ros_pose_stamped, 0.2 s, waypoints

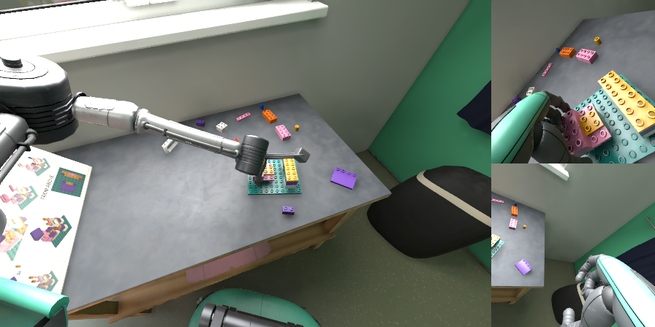R 380 -298 356, 1 0 -100, 100 0 1, 28, tips 16 17 107, 16 76 108, 7 43 74, -10 40 66, -22 40 59. L 506 72 38, 0 0 -100, -98 -20 0, 49, tips 15 -3 124, 15 -90 125, 7 -44 71, -10 -40 61, -22 -39 56. Base. Head 12 40. Camera 175 18 506, 59 16 -79, 20 -98 -5
right_pose: {position: {x: 0.3797, y: -0.2981, z: 0.3556}, orientation: {x: 0.708, y: 0.706, z: 0.003, w: 0.002}}
right_gripper: {position: 0.0275}
right_thumb: {thumb_x: 0.0160, thumb_y: 0.0172, thumb_z: 0.1067}
right_index: {index_x: 0.0163, index_y: 0.0761, index_z: 0.1077}
right_middle: {middle_x: 0.0066, middle_y: 0.0434, middle_z: 0.0742}
right_ring: {ring_x: -0.0097, ring_y: 0.0401, ring_z: 0.0661}
right_little: {little_x: -0.0217, little_y: 0.0396, little_z: 0.0592}
left_pose: {position: {x: 0.5063, y: 0.0718, z: 0.0380}, orientation: {x: -0.774, y: 0.633, z: 0.001, w: 0.001}}
left_gripper: {position: 0.0487}
left_thumb: {thumb_x: 0.0150, thumb_y: -0.0031, thumb_z: 0.1243}
left_index: {index_x: 0.0153, index_y: -0.0897, index_z: 0.1252}
left_middle: {middle_x: 0.0066, middle_y: -0.0440, middle_z: 0.0712}
left_ring: {ring_x: -0.0097, ring_y: -0.0405, ring_z: 0.0613}
left_little: {little_x: -0.0220, little_y: -0.0393, little_z: 0.0559}
base: {forward: 0.0000, left: 0.0000, turn_left: 0.000}
head: {pan: 0.210, tilt: 0.697}

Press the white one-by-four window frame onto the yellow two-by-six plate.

right_pose: {position: {x: 0.3799, y: -0.2981, z: 0.3555}, orientation: {x: 0.708, y: 0.706, z: 0.003, w: 0.002}}
right_gripper: {position: 0.0277}
right_thumb: {thumb_x: 0.0153, thumb_y: 0.0167, thumb_z: 0.1067}
right_index: {index_x: 0.0163, index_y: 0.0757, index_z: 0.1077}
right_middle: {middle_x: 0.0066, middle_y: 0.0431, middle_z: 0.0736}
right_ring: {ring_x: -0.0097, ring_y: 0.0401, ring_z: 0.0659}
right_little: {little_x: -0.0215, little_y: 0.0396, little_z: 0.0592}
left_pose: {position: {x: 0.5064, y: 0.0717, z: 0.0379}, orientation: {x: -0.774, y: 0.633, z: 0.001, w: 0.001}}
left_gripper: {position: 0.0489}
left_thumb: {thumb_x: 0.0151, thumb_y: -0.0027, thumb_z: 0.1242}
left_index: {index_x: 0.0154, index_y: -0.0896, index_z: 0.1252}
left_middle: {middle_x: 0.0066, middle_y: -0.0439, middle_z: 0.0738}
left_ring: {ring_x: -0.0097, ring_y: -0.0390, ring_z: 0.0636}
left_little: {little_x: -0.0208, little_y: -0.0393, little_z: 0.0574}
